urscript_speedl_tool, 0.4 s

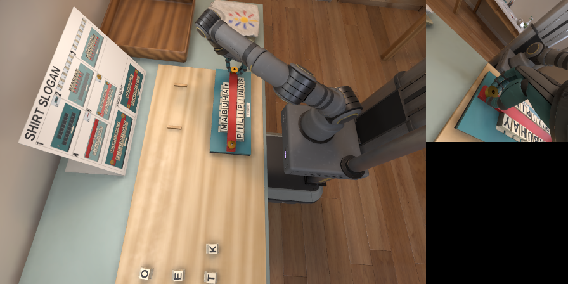R 126 677 569, 0 100 -1, 98 0 -18, 20, tips 12 22 104, 20 56 105, 5 54 105. Base. Camera 739, 6 93 37, 100 -7 0

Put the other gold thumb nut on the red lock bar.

speedl(in_tool([0.002, 0.002, 0.000, 0.00, 0.00, -1.06]), a=5)
rq_move(174)
set_thumb([0.000, -0.021, 0.003])
set_index([-0.001, 0.014, 0.002])
set_middle([0.000, 0.013, 0.003])
set_base([0.000, 0.000, 0.000])
